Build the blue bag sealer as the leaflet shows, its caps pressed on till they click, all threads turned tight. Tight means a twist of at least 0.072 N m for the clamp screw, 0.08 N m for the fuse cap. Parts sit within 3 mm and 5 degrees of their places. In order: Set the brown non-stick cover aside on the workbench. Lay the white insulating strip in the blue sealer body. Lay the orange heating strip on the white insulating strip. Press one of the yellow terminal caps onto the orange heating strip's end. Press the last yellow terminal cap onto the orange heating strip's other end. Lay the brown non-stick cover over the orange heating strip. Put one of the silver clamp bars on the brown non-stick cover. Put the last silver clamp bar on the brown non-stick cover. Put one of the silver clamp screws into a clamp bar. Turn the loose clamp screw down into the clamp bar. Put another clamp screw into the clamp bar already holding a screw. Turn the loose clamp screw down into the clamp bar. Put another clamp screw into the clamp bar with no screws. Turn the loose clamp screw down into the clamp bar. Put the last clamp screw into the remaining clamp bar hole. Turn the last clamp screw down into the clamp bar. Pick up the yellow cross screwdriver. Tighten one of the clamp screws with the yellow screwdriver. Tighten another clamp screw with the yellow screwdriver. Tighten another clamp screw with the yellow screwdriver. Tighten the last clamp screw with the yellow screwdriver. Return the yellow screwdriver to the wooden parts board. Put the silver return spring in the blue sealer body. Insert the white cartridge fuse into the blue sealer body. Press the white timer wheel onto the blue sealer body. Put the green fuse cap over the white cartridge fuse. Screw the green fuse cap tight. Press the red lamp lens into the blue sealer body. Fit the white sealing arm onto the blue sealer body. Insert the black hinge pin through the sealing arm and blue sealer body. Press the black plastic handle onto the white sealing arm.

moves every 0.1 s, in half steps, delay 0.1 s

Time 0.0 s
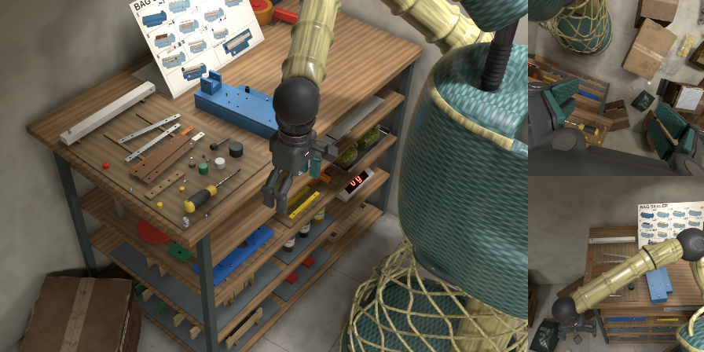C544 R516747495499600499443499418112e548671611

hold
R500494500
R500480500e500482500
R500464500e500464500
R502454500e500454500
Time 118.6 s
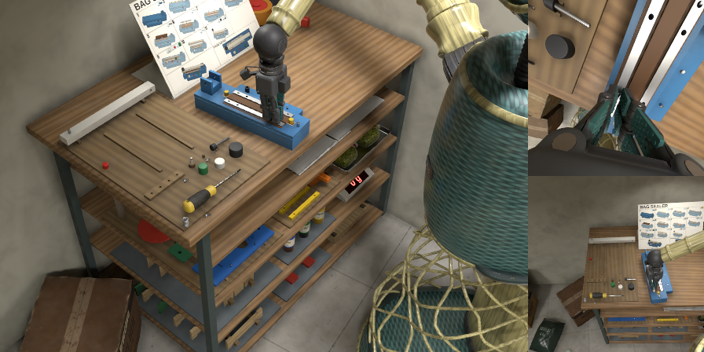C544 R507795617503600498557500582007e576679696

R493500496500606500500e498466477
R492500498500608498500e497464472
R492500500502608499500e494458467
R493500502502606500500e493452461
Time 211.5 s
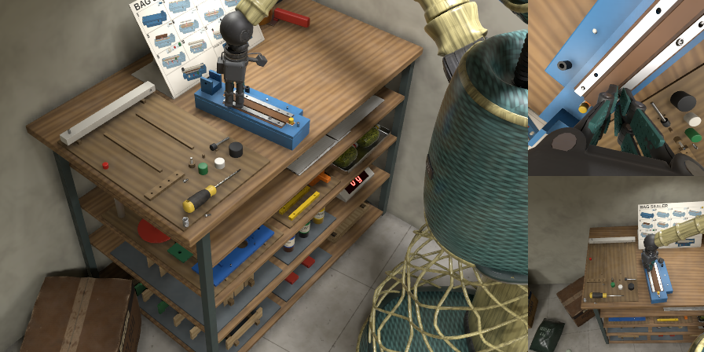C544 R480796634495600501473500404007e566661675

R504498507502616499500e476442417
R505498505502618499500e473446413
R507498504502618499500
R508498502502616500500e471456410
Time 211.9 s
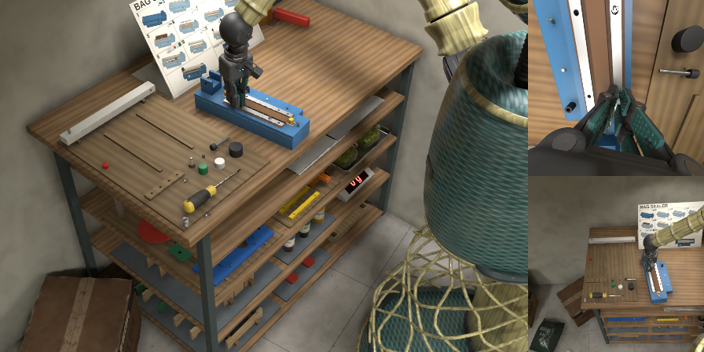C544 R481796635497600505415500448007e562652663

R508498500502616500500e475462413
R509498498502618499500e473468411
R507498496502616499500e473472411
R505498495502606499500
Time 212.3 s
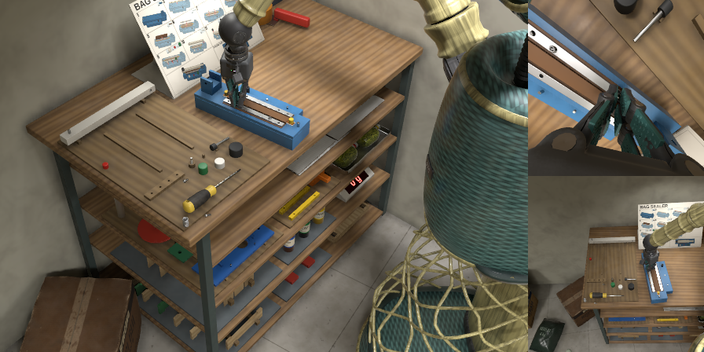C544 R483796635501600505405500532007e557644645

R503498495502592500500
R503498495502566500500
R501498496500542500500
R500498498500520500500
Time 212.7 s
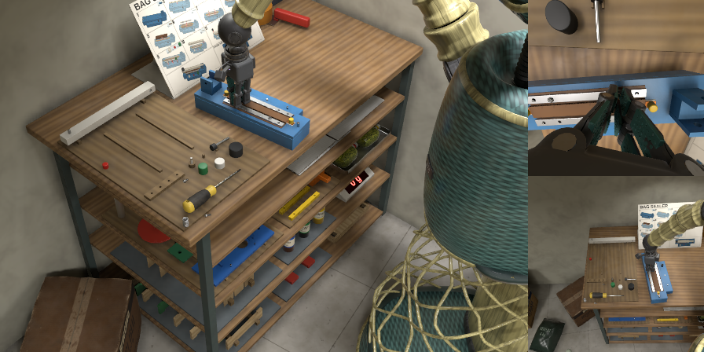C544 R484796634504600503448499585007e552640628

R500498500500506498500
hold
hold
R500498500500500500510
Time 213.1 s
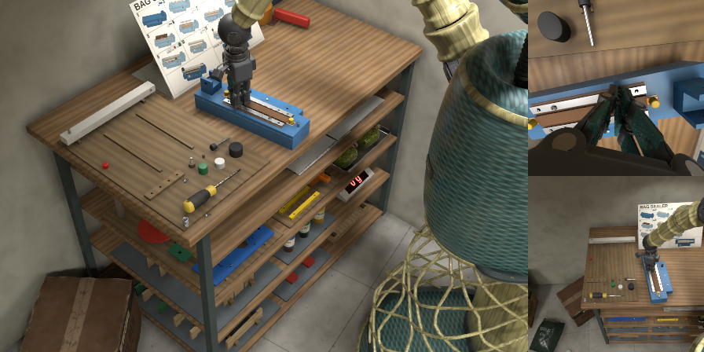C544 R484796634504600503453499588007e552640627

R500498500500500500507
R500500498
hold
R500500500500494498500
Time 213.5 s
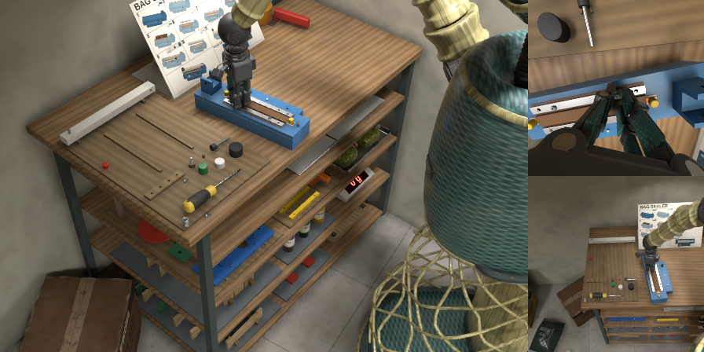C544 R484796634504600503453499588014e552640627

R500498500500482500500
R500498502500462500500
R499498504500438500500
R495498503500414500500e518512560
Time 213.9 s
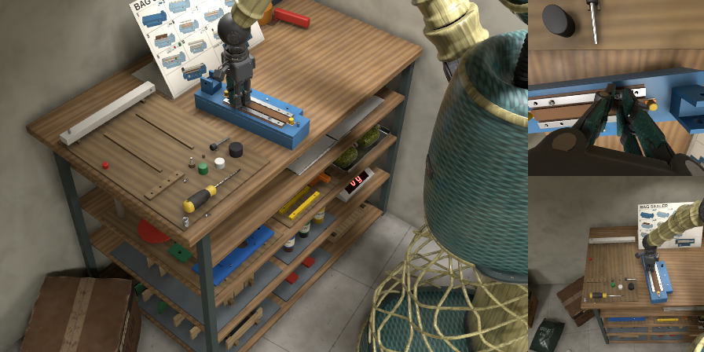C544 R484796634504600504436499577014e553641631

R493500502500396500500
R493500502500386500500e524524583
R493500502500384500500
R492500500500384500500e526536591
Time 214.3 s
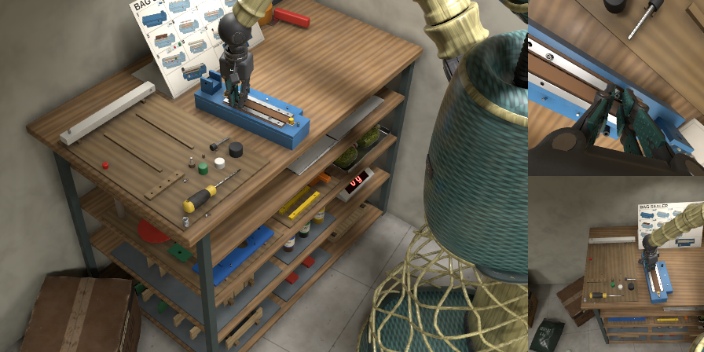C544 R482795635500600506401500510014e558645648

R492500498500384500500e526542591
R493500496500384500500e525548589
R493500494500384500500e524552584
R496500493500386500500e523556580
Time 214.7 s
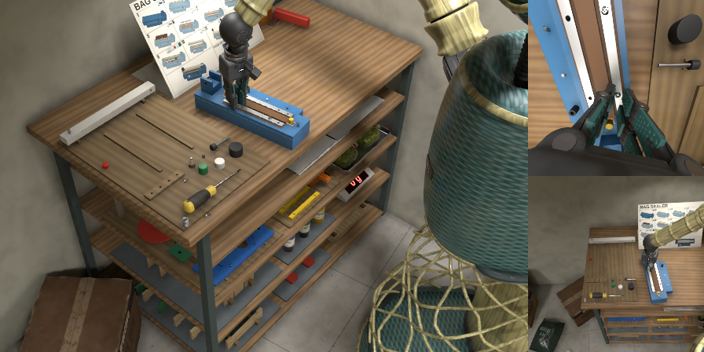C544 R481795635496600505421500439014e562652663

R498500491500388500500
R498500491500390500500e520558569
R498500491500392500500e517558564
R500500492500392500500e515556555
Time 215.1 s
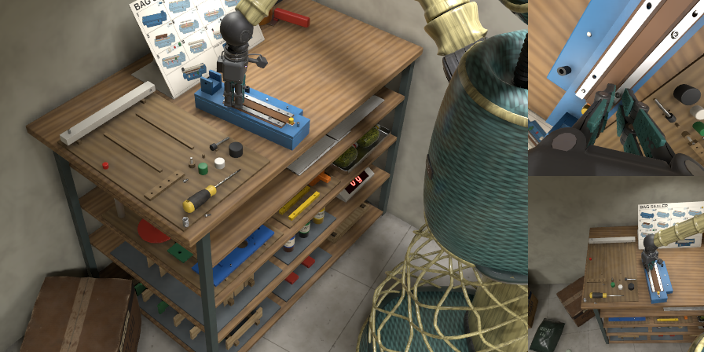C544 R480795633494600501503501400014e568667682

R504500491500394500500e513552547
R504500491500394500500e512550540
R506500493500394500500e510546535
R507500496500394500500e508544533
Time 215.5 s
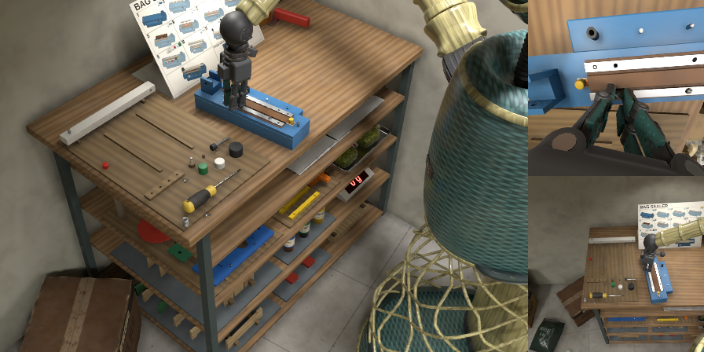C544 R480795632496600498573501432014e570678691

R507498496500394500500
R509500496500394500500e505538522
R507500498500394500500e505538522
R508500500500394500500
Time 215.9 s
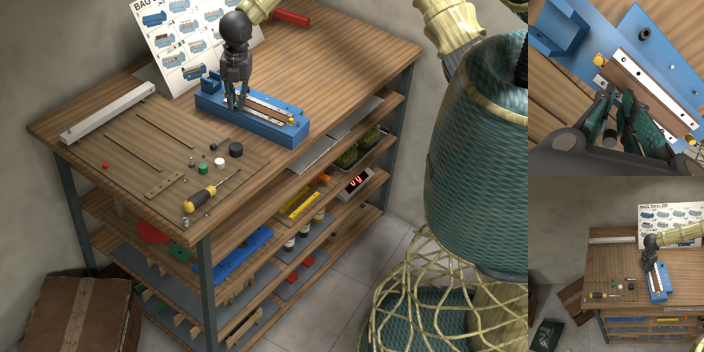C544 R482795631499600496600501504014e571686697

R508500502500394500500
R508500502500394500500e501526513
R505498503500394498500e499528512
R505500505500394498500
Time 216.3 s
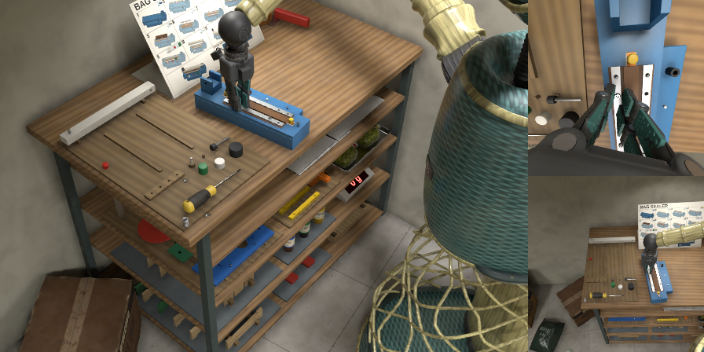C544 R483795632502600497575500566014e571690699

R502500507500394500500
R503500505500400500500
R501500504500410500500e500518508
R499500504500434500500
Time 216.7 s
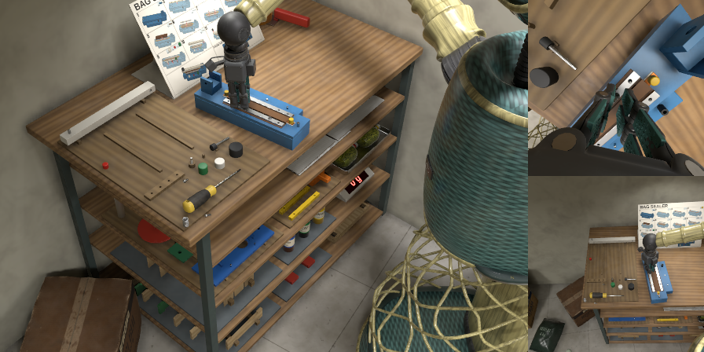C544 R484795633504600501507499600014e571693700

R500500502498458500500
R500500500500478500500
hold
hold
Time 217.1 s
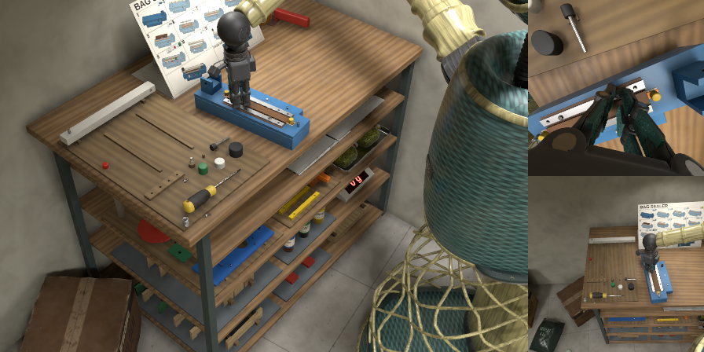C544 R484795634504600502472499596014e571695701

hold
R500498498500502500485
hold
R500500498500500500500
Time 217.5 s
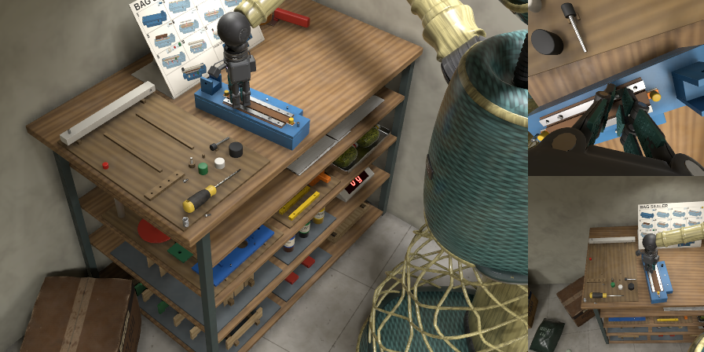C544 R484795634504600503472499596010e571695701

R500500500
R502502500500504500500
R500502500500516500500
R501502496500534500500
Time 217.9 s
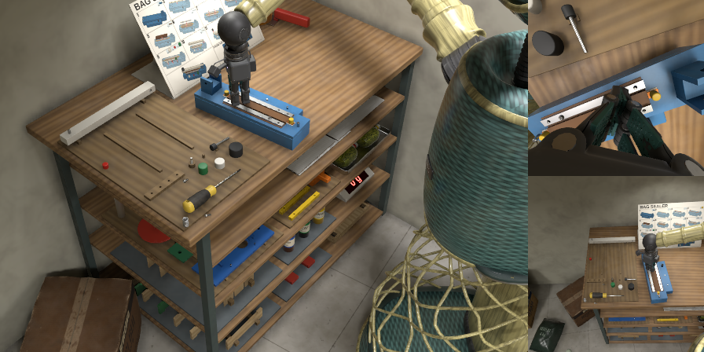C544 R484795634504600502474499597000e571695701

R501502494500556498500e499496498
R500502494500572498500
R500502494500580500500
R499502496500572500500
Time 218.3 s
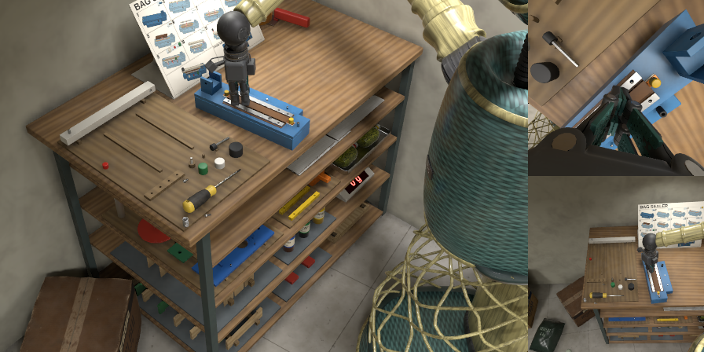C544 R484795633505600500517499599000e571694700

R501502496500550500500e502496500
R500502498500528500500
R500502498500512500500
hold
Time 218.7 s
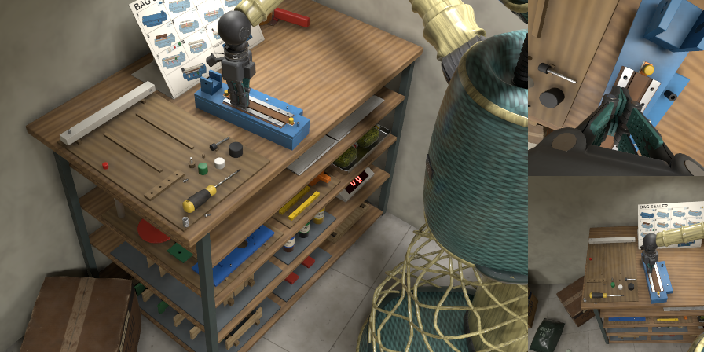C544 R484795632504600499547500588000e571692700

hold
R500502500500500500509
hold
hold
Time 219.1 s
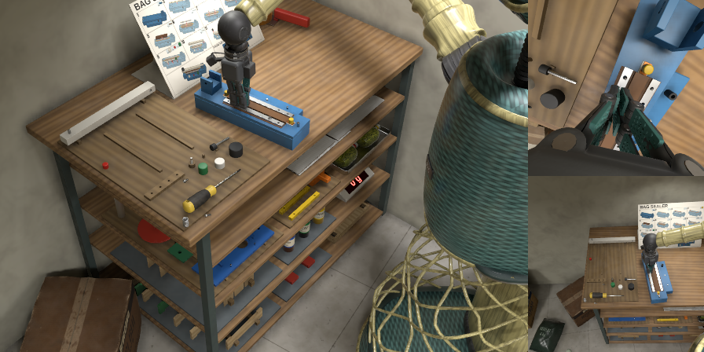C544 R483795632503600499548500588013e571692700

hold
hold
hold
hold
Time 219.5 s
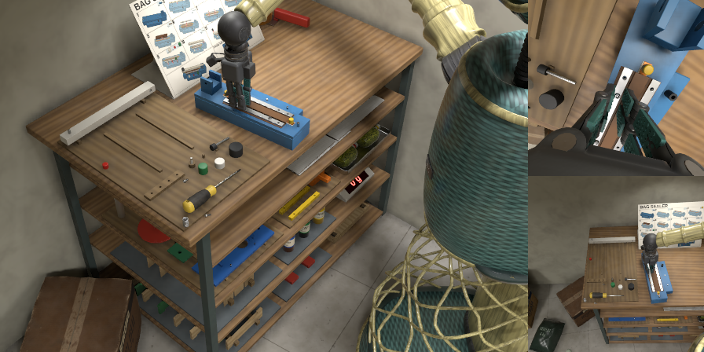C544 R483795632504600499548499588015e571692700

R500482498500500500514
R500464494
R494466482500502500500
R488482466
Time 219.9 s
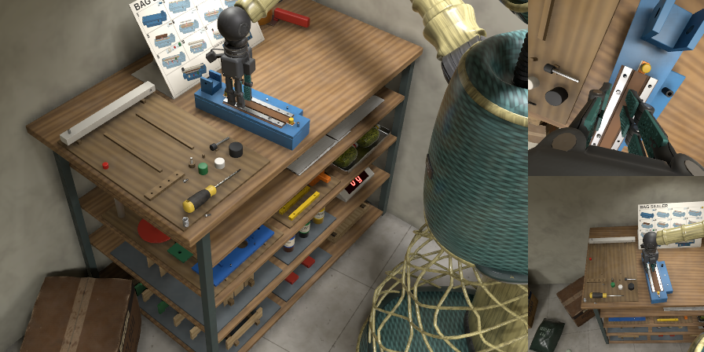C544 R483791632503600499548500588029e572691700

R477494443500504500500
R468498422502506500500e439474449
R464498406501506502500e427474438
R460498397501508502500e425472429
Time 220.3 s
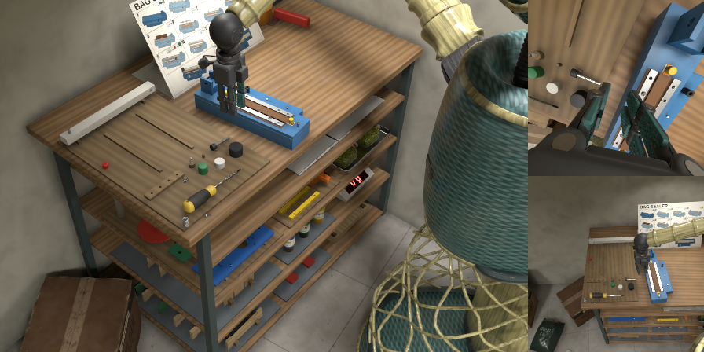C544 R478790618503600499551499586029e564685692

R460498397501508502500e425474423
R461500395501508502500e427478422
R458498397499508504500
R459500395499508504500
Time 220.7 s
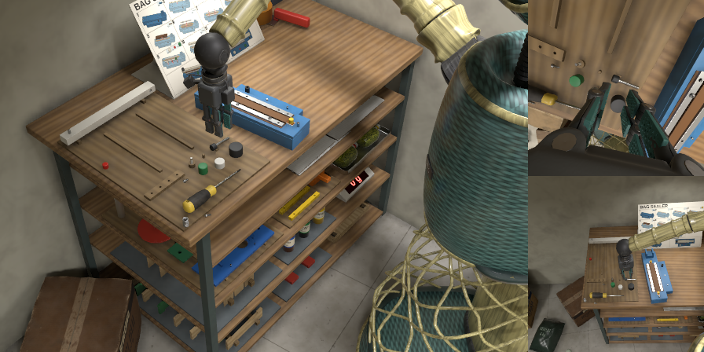C544 R469789593501600500556499583029e544679671

R458500397501508504500e437488414
R460500397501508504500e443494415
R465502409500508502500e451498424
R470508424500506502500e459502436
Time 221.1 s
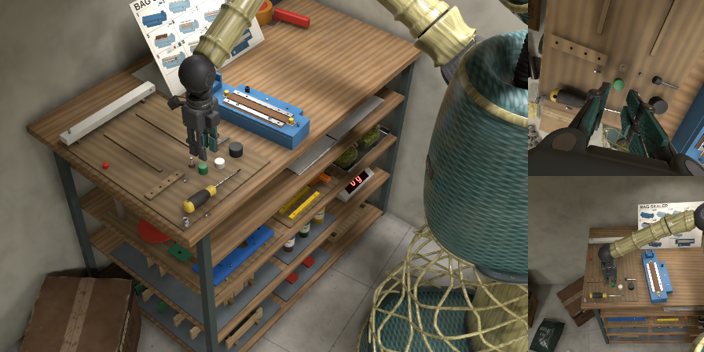C544 R462790573500600501561500580029e534677656

R478530449
R487550470500502502500
R493550488
R499538498
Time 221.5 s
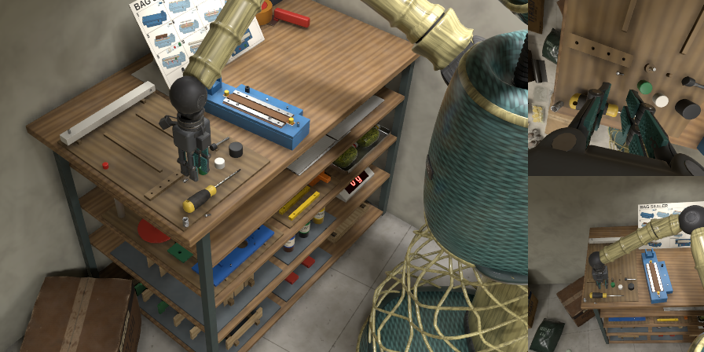C544 R458797563499600501563500578029e525679645

R502520500
hold
hold
hold
R495504503500500500497
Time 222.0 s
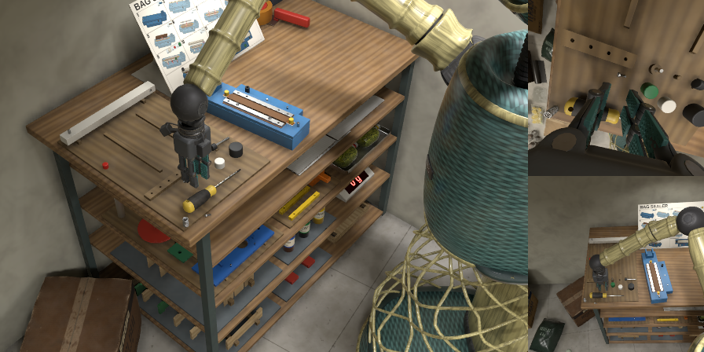C544 R458801563499600500562500578029e524681643

R490512508500498500500
R484522514500496500500
R481530518e490528508
R484530514500498500500
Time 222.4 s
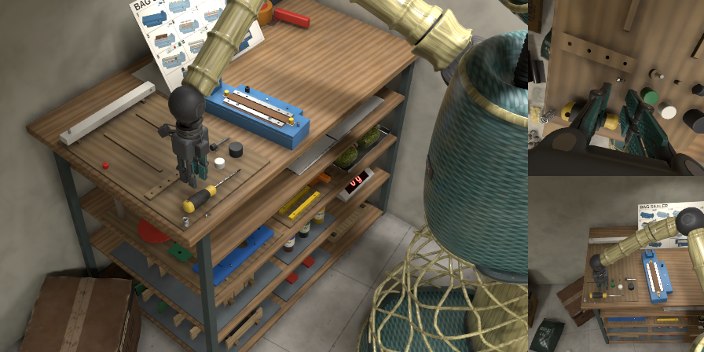C544 R455805565499600500561500579026e522685644

R490526508
R496514501
hold
hold
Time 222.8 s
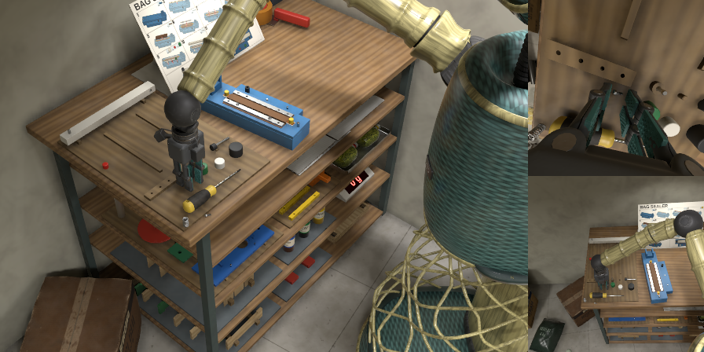C544 R453809567499600500561500580026e521687644

R500498500500500500487
hold
hold
hold
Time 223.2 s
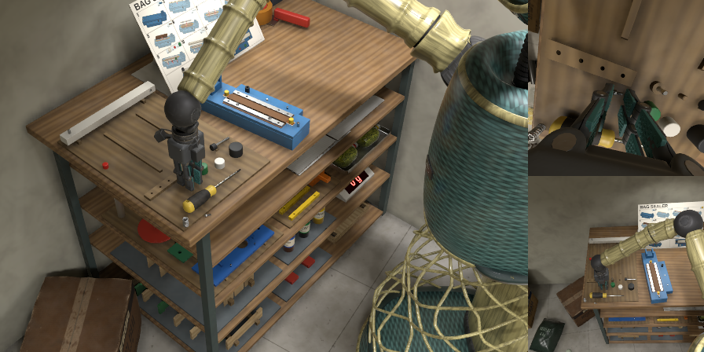C544 R453809567499600500561500580015e521687644

R500500500
R500500500500500500497
R500500500500500500497
R500500500500500500497
hold
R500496498
R500480498
R500466500500502500500
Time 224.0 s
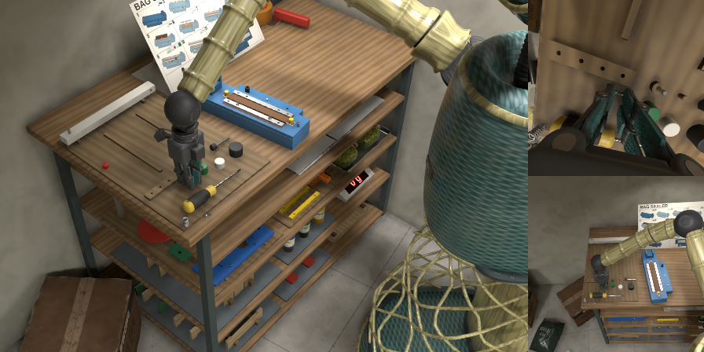C544 R453809567499600500561500580015e521687644

R499470504500514500500
R496486507500530500500e506488500
R491496512500550500500e503488495
R487498517500566500500e503482488
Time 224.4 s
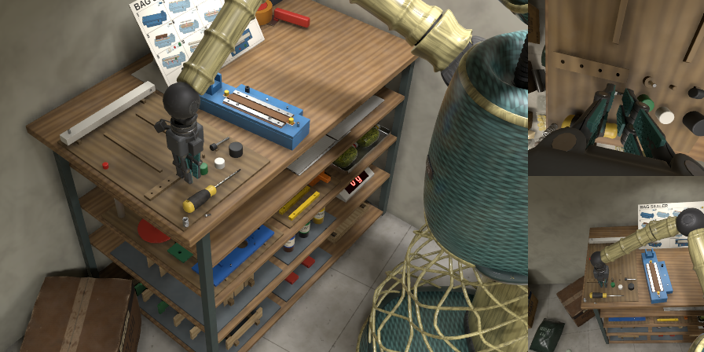C544 R452804568499600500572501569015e523684645

R486498521500578500500e504478484
R488500522500584500500e504478483
R486500521500586500500e503478480
R484500523500586500500e502476476
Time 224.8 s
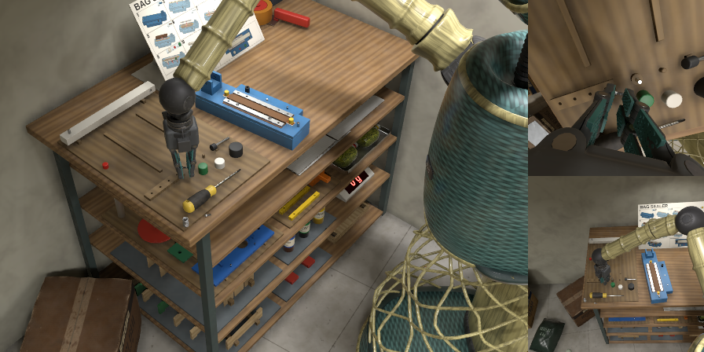C544 R449804573499600500600501509015e524679641

R486498523500586500500e503476474
R486500521500588500500e503478474
R486498521500588500500e502478469
R484498523500586500500e502478469
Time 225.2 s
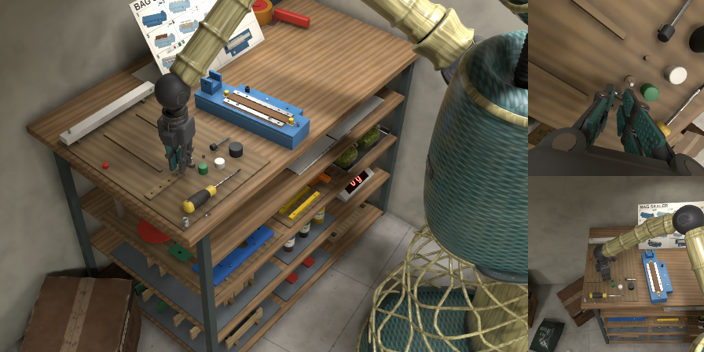C544 R446804577499600500589501454015e524675637

R486498523502586500500e500478467
R486500521500586500500
R484500521500586500500
R484500523500586500500
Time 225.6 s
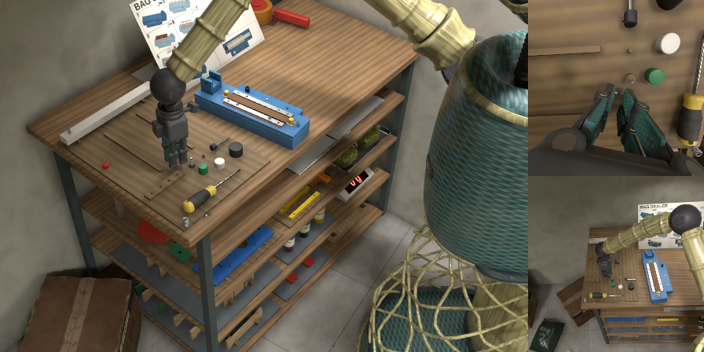C544 R442804582500600500536500407015e525669628

R486498523500586500500
R488498522500586500500e499486463
R486498521500584500500e499490465
R486500521500578500500e497492464
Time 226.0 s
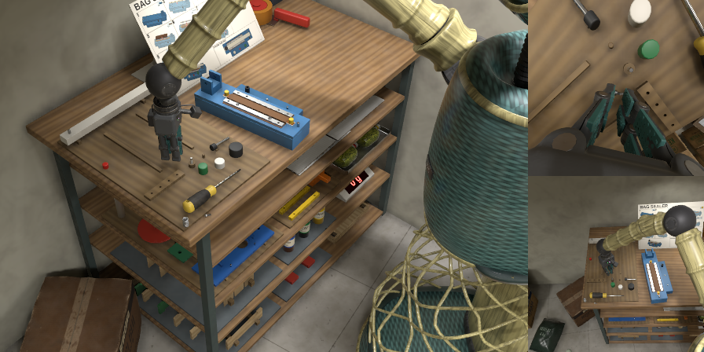C544 R440804587499600500481500402015e525666622

R490500516500562500500e496492468
R493504511500546500500e496498476
R495516505500526500500e492508483
R497530503502510500500e486516490
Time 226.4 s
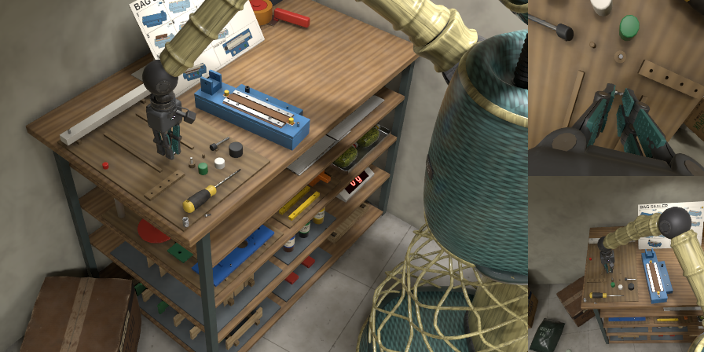C544 R438805590500600500441500419015e524666615

R500526500e489514495
R500514498500500500500e494508499
hold
hold
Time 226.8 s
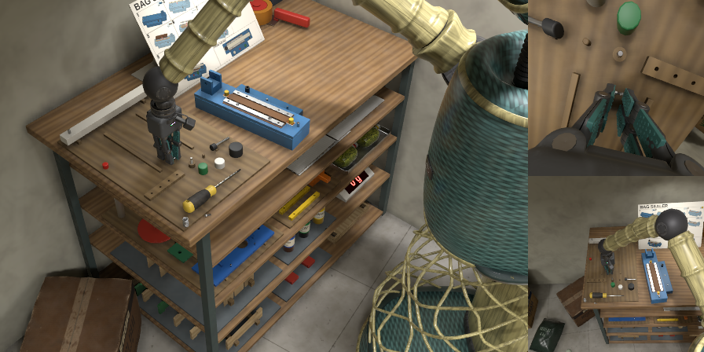C544 R437809590500600500440500420015e522668614

hold
R502500500500500500510
hold
hold
hold
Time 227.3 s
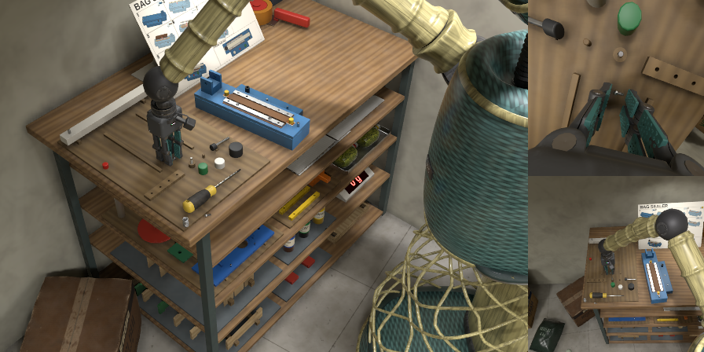C544 R438809590500600500440500420025e522668614

hold
hold
hold
R500484498500500500496
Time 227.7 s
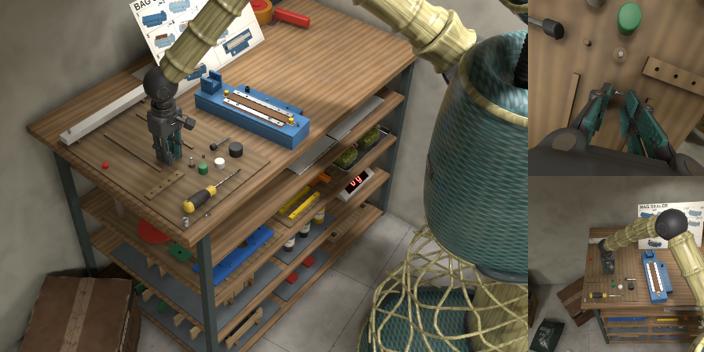C544 R438809590500600500440500420025e522668614

R500466498500498500500
R499448496500488500500
R499442496500476500500
R496458491500456500500
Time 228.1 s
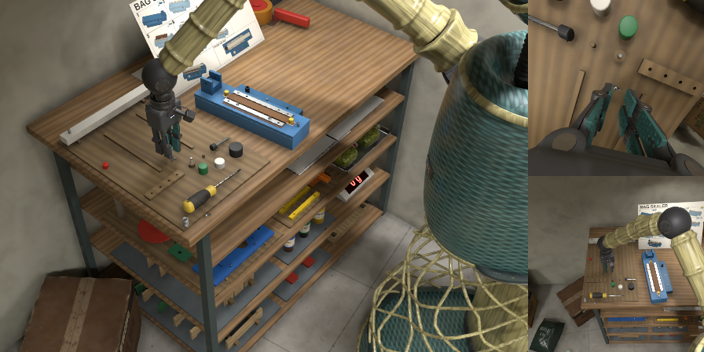C544 R437800589499600500447500415021e526663616

R495482488500436500500
R494496484500420500500e495522542
R494500482502412500500e493528546
R495500480502410500500
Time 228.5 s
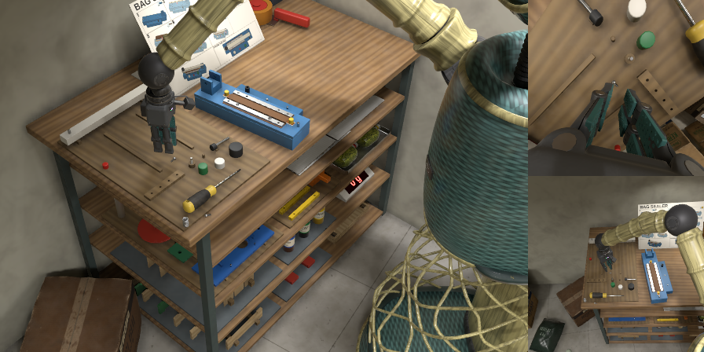C544 R436797586499600501501501400021e525666624

R493500480500410500500
R493500480500412500500
R494500484500416500500
R495500486500432500500e493526527
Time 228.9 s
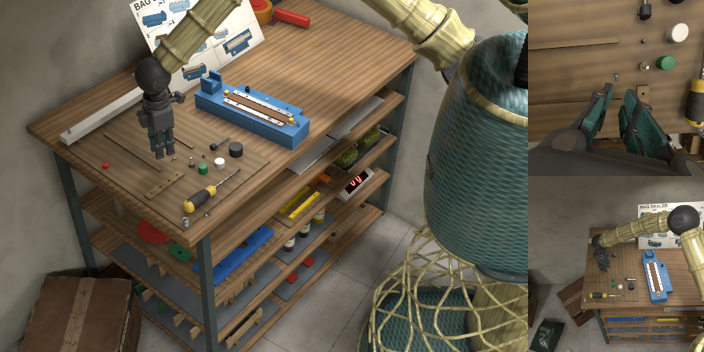C544 R435797583499600501555501417021e524671629

R497502489500448500500e494524523
R500516492500468500500
R499524496500486500500
R500518498
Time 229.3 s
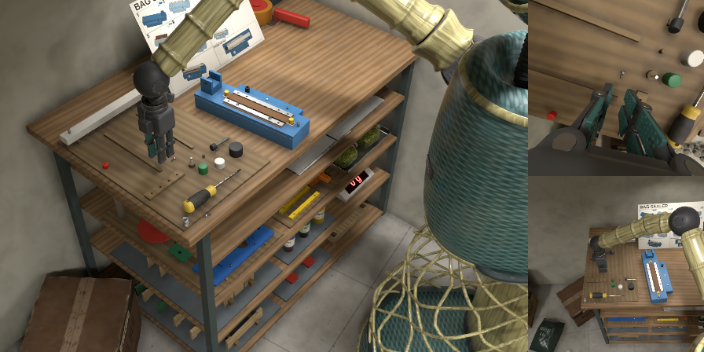C544 R434800581500600501580501440021e522677633

R500506500
hold
hold
R502500500495500503496
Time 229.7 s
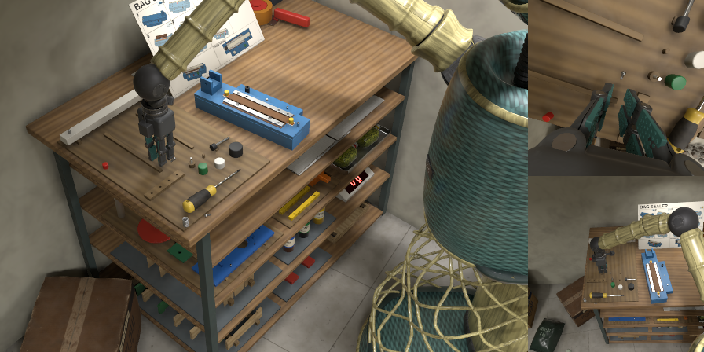C544 R434801581499600501580501440021e521677633

R503500503490502508500
R506500508482502516500
R508500510474502522500
R511502513464504528500
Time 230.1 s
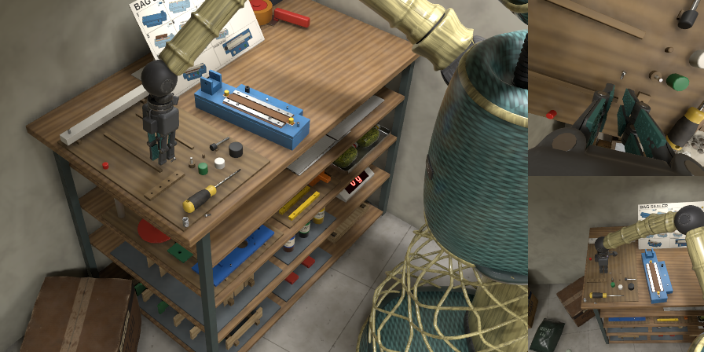C544 R435801582491599491579501439017e524677639

R511502515459504533500
R514502516458504535500
R514504516458504535500
R515512514458504535500
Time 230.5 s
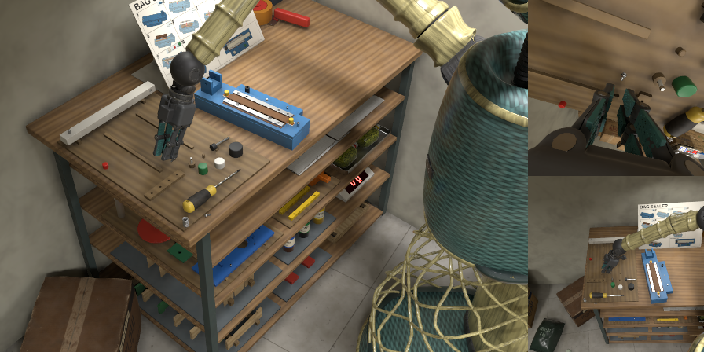C544 R437801585469588464577501437017e535681662

R514520516461504533500
R513520514468504527500
R510516509476504521500
R505510503484502514500
